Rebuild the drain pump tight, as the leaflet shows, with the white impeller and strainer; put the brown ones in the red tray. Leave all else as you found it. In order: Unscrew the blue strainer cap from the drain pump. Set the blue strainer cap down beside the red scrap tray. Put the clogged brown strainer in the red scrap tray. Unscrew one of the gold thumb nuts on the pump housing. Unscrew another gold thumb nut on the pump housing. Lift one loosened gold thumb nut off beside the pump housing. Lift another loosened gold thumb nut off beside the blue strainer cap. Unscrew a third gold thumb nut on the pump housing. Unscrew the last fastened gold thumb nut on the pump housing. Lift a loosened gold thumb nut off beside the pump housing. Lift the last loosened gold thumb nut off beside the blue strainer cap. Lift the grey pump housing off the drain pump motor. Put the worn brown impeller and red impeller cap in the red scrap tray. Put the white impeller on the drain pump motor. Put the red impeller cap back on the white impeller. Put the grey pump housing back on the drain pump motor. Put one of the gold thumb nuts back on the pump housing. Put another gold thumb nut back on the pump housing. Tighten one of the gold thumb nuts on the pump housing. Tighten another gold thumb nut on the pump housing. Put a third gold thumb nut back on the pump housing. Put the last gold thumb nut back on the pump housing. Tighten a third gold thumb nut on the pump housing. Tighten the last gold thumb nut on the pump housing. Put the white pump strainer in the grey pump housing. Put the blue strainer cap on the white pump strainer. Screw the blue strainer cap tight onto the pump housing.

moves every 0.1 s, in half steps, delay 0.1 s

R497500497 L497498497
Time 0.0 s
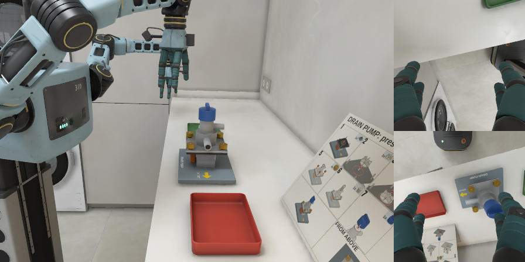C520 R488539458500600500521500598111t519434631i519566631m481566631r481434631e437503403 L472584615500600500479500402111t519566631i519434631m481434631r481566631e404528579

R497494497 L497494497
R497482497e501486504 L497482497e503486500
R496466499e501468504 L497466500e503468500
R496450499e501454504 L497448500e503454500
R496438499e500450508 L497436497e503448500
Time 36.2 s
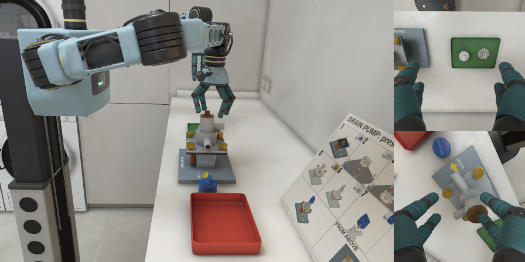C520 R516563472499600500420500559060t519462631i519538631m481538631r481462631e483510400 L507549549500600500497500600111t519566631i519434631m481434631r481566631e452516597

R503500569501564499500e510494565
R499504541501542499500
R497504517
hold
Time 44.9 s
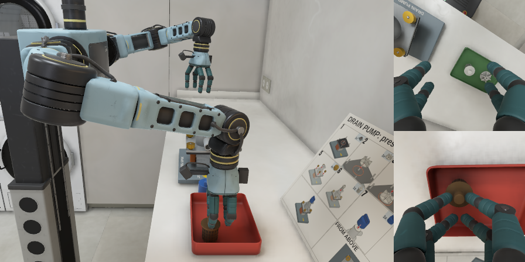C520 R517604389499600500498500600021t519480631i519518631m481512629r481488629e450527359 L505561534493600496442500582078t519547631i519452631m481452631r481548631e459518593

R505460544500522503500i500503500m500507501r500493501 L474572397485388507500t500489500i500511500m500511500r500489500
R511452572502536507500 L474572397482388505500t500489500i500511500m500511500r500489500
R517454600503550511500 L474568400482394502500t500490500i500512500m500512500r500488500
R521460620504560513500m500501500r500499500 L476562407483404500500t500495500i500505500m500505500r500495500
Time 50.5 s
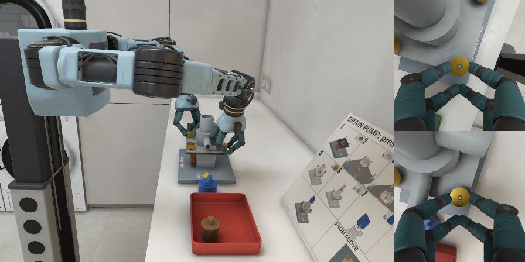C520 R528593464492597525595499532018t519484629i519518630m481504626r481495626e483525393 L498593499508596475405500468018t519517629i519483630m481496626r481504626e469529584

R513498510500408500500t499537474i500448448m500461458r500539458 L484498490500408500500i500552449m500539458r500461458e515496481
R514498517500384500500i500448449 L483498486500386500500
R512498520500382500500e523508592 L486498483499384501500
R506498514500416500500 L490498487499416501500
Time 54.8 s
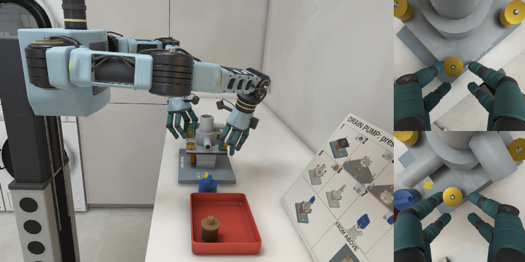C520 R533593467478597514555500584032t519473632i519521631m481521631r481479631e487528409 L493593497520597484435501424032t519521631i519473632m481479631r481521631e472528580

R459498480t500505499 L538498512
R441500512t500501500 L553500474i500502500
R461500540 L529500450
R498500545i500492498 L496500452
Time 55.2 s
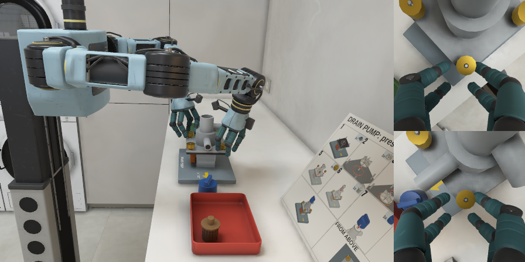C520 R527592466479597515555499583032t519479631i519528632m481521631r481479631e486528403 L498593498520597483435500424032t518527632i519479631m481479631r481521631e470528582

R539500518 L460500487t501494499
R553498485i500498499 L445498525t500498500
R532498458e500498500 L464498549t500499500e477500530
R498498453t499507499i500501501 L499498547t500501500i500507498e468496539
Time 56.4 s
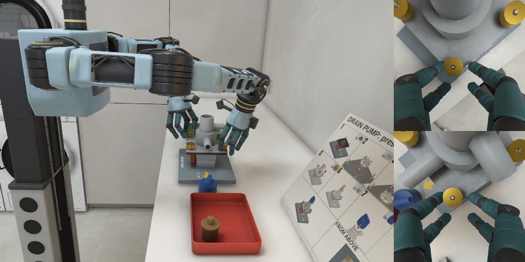C520 R534592466478597515555500584030t519475632i519521631m481521631r481479631e487528409 L493593498520597483435500424030t519521631i519474632m481479631r481521631e471528582

R459500480t499505498 L538500512
R441500512t500501499 L553500474i500502500
R461500540 L529498450e537494453
R498500545t500499501i500492499 L496500452t501493499
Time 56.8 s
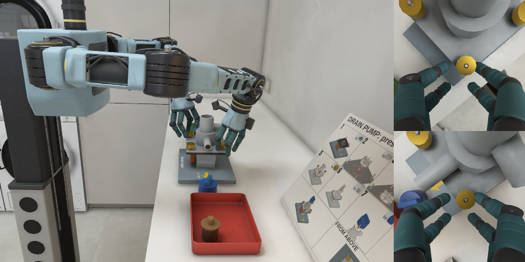C520 R527593466479597515555499583030t518479630i519526632m481521631r481479631e486527403 L499593497520597483435500424030t518526632i519479631m481479631r481521631e472528580

R540498519 L460500487
R553498485i500498500 L445498525t500499500
R532498458 L464498549
R495498453t500508498 L499498547i500507498
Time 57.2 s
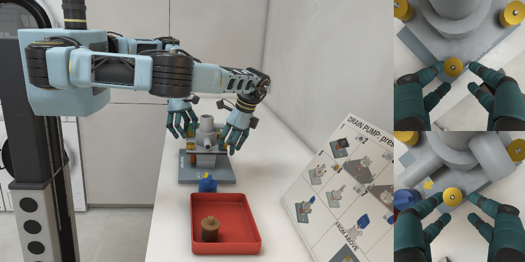C520 R533593467478596514555500584032t519473632i519521631m481521631r481479631e487528409 L494593497520597484435501424032t519521631i519473633m481479631r481521631e473528579

R459498480i500501500 L538500512
R441498512t500501500e494488469 L553500474i500502499
R461500540e504490513 L530498451
R498502545i500492499 L498500453t501493499
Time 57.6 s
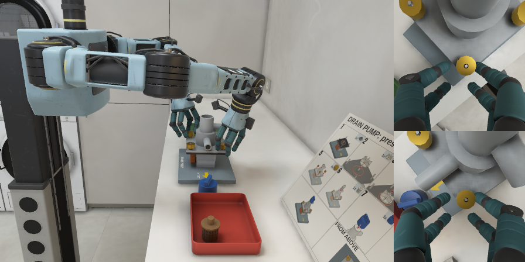C520 R527592465480597515555499583033t519479631i519528632m481521631r481479631e486528403 L498593498520597483435500424032t518527632i519479631m481479631r481521631e470528582

R540500519i500494499 L460500487i500499500
R553498485i500498500 L442498525t500499500e481492526
R532496458t500502499 L464498549
R496498455t499507498 L499498547i500507499
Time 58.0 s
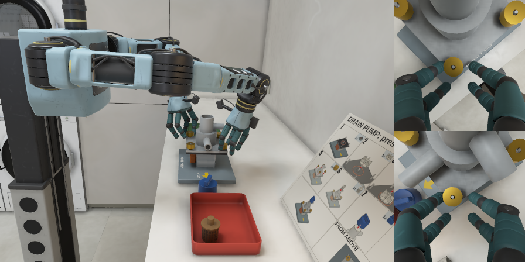C520 R533592467478597514555500584032t519473632i519521631m481521631r481479631e487528409 L493593497520597484435501424032t519521631i519473632m481479631r481521631e473528580

R457500481t500505499 L538500512
R439500511t500501500 L555500475i500502500
R454500531i500498499 L537498458
R481500529i500492498 L515500464t501493499
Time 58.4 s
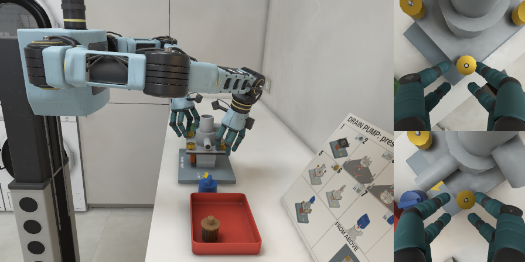C520 R527592465479597515555499583032t519479631i519528633m481521631r481479631e486527403 L498593499520597483435500424033t518528632i519479631m481479631r481521631e470527582

R500500520i500493498 L497500480t501493499
Ri500498500 Lt500498499
hold
Lt500501500
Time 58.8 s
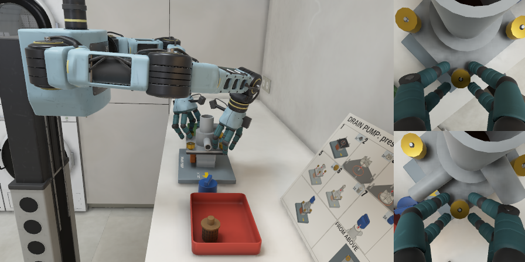C520 R527593469479597514555500584025t519479631i519521631m481521631r481479631e486528405 L500593495520597484435500424025t519520631i519479631m481479631r481521631e474528578

hold
hold
hold
R500500500
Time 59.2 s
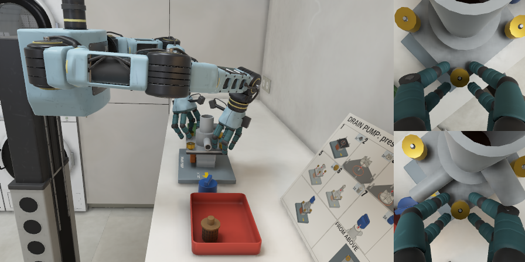C520 R527592468479597515555499584026t519479631i519521631m481521631r481479631e486528405 L499593495520597483435500424026t519521631i519479631m481479631r481521631e474528578

R500500500
hold
hold
R503500508 L491500489
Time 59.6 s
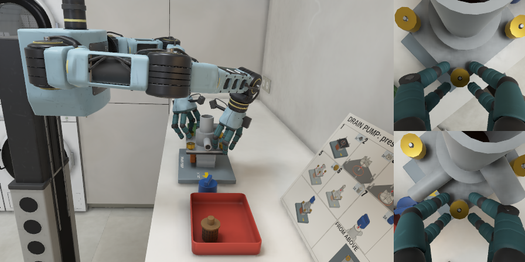C520 R527593469479597515555500584026t519479631i519521631m481521631r481479631e486528405 L499593495520597483435500424026t519521631i519479631m481479631r481521631e474528578

R514498514 L480500486
R535498498 L459498505
R550498474 L448498533
R534498453e500498497 L468500550
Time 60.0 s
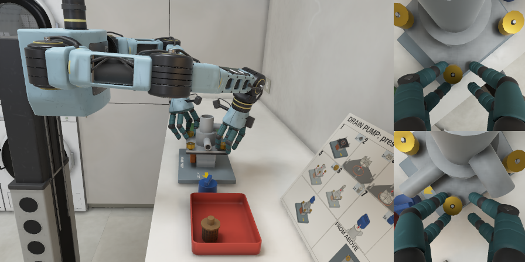C520 R532593468478596514555500584033t519472632i519521631m481521631r481479631e487529409 L494592496520597484435501424034t519521631i519471632m481479631r481521631e472528580

R499498452 L504500548i500508498
R460498481t499505499 L540500513e499492504
R439500514t500501500 L552498475i500502500
R461500540 L529498450
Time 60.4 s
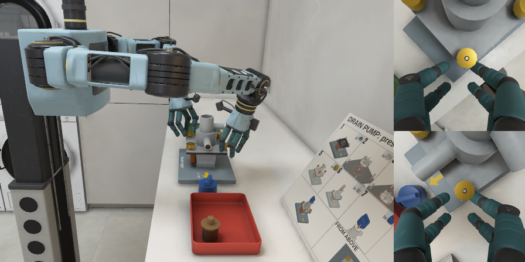C520 R531592464479597515555499583031t518479631i519526632m481521631r481479631e486528404 L496593501519597483435500424030t518525632i519479631m481479631r481521631e469528584

R499500544i500493498 L498500451t501493499
R540498519i500494499 L459500485t500494499
R553498485i500498500 L444498524t500498500
R532498458 L464498549t499500500
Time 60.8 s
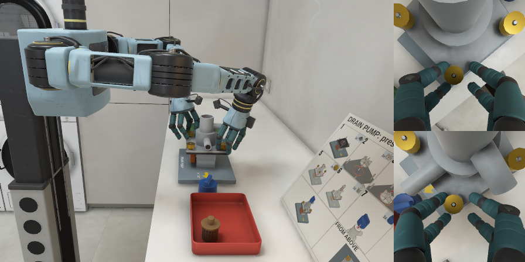C520 R532593468478596514555500584032t519472633i519521631m481521631r481479631e487528409 L495593496520597484435501424032t519521631i519472633m481479631r481521631e473527579

R496498455t499507498i500501500 L501500548t500501500i500507498
R457498481t499505499 L538500515
R441498512t500501500e494486472 L553500474e528496468
R461500540 L529498450e539494451
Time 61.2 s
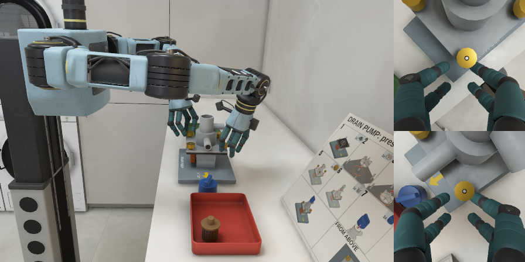C520 R530592464479597515555499583031t518479631i519526632m481521631r481479631e486528404 L496593501519597483435500424030t518525632i519479631m481479631r481521631e469528584

R499502544i500492499 L498500451t501493499
R540500519i500494499 L459500485t500494499
R553498485i500498500 L442498525t500499500i500499501
R532496458 L466498550i500501500
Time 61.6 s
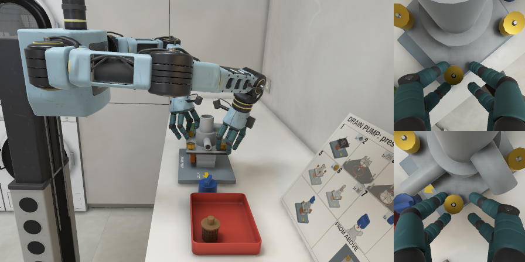C520 R531593469478597514555500584032t519473632i519521631m481521631r481479631e487528408 L496593495520597484435501424030t519521631i519474632m481479631r481521631e474527578

R496498455t499507498 L501498548i500507499
R457500481t499505499 L540500513
R441500512t500501500 L553500474
R463500539i500499499 L530500449e539496451
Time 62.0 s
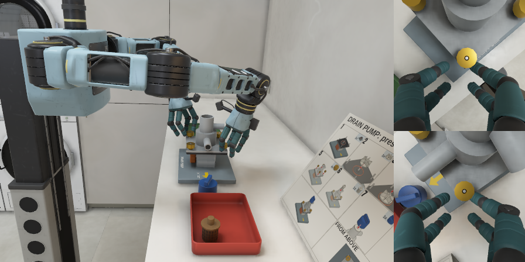C520 R530592464479597515555499583031t518479631i519526632m481521631r481479631e486528404 L496593501519597483435500424031t518525632i519478631m481479631r481521631e469527584

R499502544i500493498 L498500451t501493499
R539500518i500494499 L459500485t501494499
R552498486i500498500 L442498525t500499500
R532496458 L464498552
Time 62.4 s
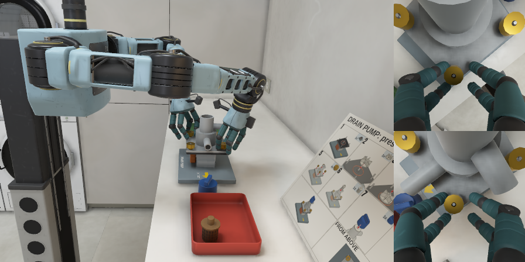C520 R531593469478596514555500584031t519473632i519521631m481521631r481479631e487528408 L496593495520597484435501424030t519521631i519474632m481479631r481521631e474527578

R496498455t499507498e494492466 L501498548
R457498481 L538498512i500505499
R441498512 L553500474i500502500
R461500540t500499500 L529500450
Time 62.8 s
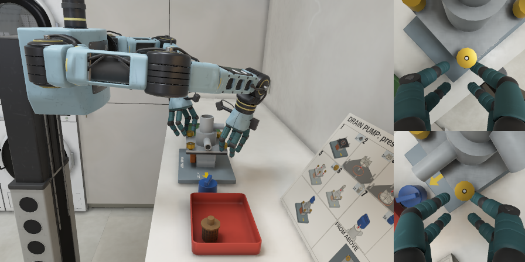C520 R530592464479597515555499583031t518479631i519526632m481521631r481479631e486527404 L496592501519597483435500424030t518525632i519478631m481479631r481521631e469527584

R499502544 L498500451t501493499
R540500519i500494499 L459500485t501494499
R555498486i500498499 L441498524t500498500i500499500
R538496470 L455498540t500500499
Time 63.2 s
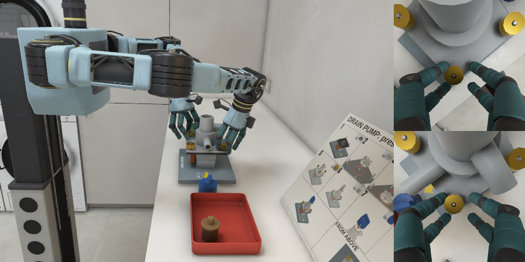C520 R531593469478596514555500584032t519473632i519521631m481521631r481479631e487528408 L496592495520597484435501424030t519521631i519474632m481479631r481521631e474527578

R511498469501504499500t499508499 L484500537500506500500t500501500i500507498
R488500469499532499500t500507499e492492453 L512500528501538501500i500506498e477492530
R480500472500562500500t500502500e483488434 L524500521501574501500e475490526
R473498479500584500500e480488425 L531498511500600500500i500501500e486496517
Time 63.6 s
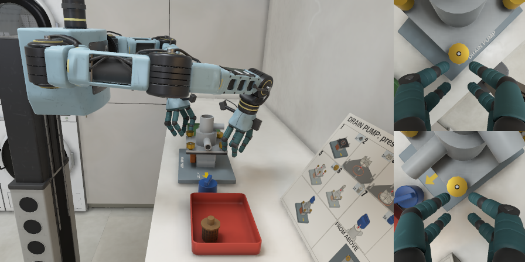C520 R534593464481597516563500577025t518480631i519521631m481521631r481479631e487528407 L494593501518597481426500433027t519521631i519478631m481479631r481521631e469527584

R469498492501586501500t500498500 L533498501500604500500
R472498506501562501500t500499500 L524498490500574500500
R479498516 L514498480500538500500
R486498514500510500500
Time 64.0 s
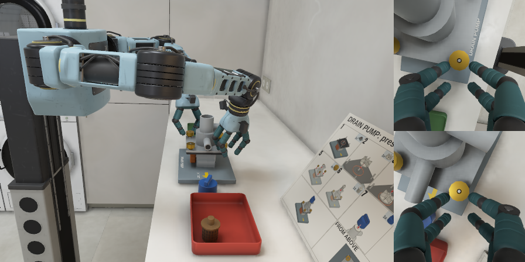C520 R529592463490597524591499542026t518479631i519521631m481521631r481479631e483526395 L498592501505597475402500480026t519522631i519479631m481479631r481521631e468527585

R492500509 L500500492
hold
hold
hold
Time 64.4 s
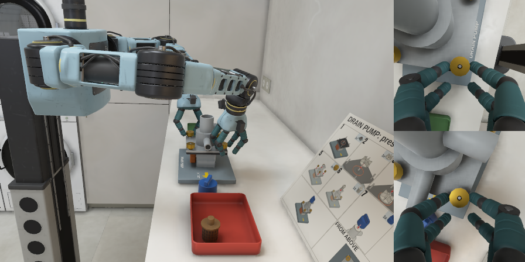C520 R528592464490597524592500540026t518479631i519521631m481521631r481479631e483526395 L499592499504597475402500482026t519522631i519479631m481479631r481521631e469527584

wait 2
R499498499500504500500t500505500i500496500m500495500r500505500 L499498499499504499500t500494500i500505500m500504501r500495500
R496498499500506500500 L500498500499508499500
Ri500496500r500505500 Lt500498500
R499498499t500508497i500488496m500488495r500512495 L500498500500502500500t500492497i500512496m500510496r500490496
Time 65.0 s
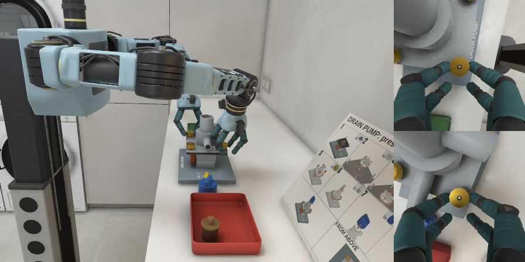C520 R528592464490597524592500539023t518481631i519520631m481518631r481482631e483526395 L499592499504597474401500484022t519519632i519480631m481481631r481518631e469527584

Rt500522489i500465481m500468481r500532481 L497500500500498500500t500479490i500530484m500528485r500472485
R500498500500494500500t500531481i500454467m500459468r500541468 L497500500500492500500t500472485i500539476m500535477r500465477
R501498501500476500500t500527485i500460474m500473480r500527480 L493498499500474500500t500476488i500534481m500522486r500477486
R507496504500454500500t500524488i500463478m500478485r500522485e513504532 L489498497500450500500t500479490i500530484m500515491r500485491e501492499
